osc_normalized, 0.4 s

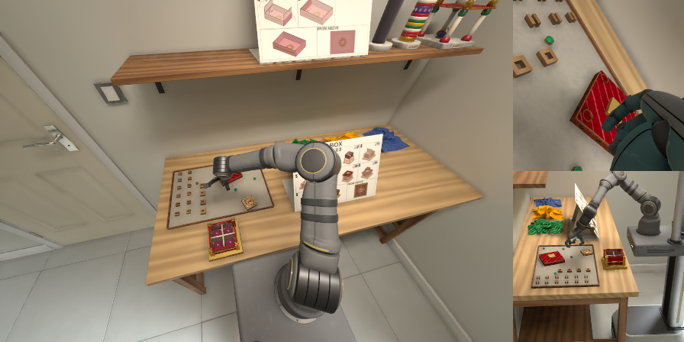R 508 170 94, -11 -11 -99, 98 16 -12, 32, tips 13 9 92, 13 71 94, 6 36 62. Base. Camera 16 141 715, 65 -15 -75, -23 -97 0

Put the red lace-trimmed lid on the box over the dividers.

[0.560, -0.058, -0.188, 0.125, -0.093, 0.197, 0.38, 0.000, 0.017, 0.001, 0.000, -0.026, -0.006, 0.000, -0.003, -0.011, 0.000, 0.000, 0.000]
